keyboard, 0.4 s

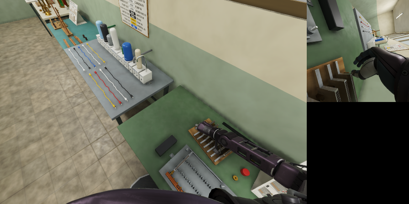R 289 693 302, 19 88 43, -84 -8 54, 15, tips 12 25 104, 20 53 105, 5 54 105, -9 34 55, -18 32 50. Base. Camera 794, 0 80 59, 100 0 0

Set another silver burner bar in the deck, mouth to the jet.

> d47 w27 k11 e18 j7 x1
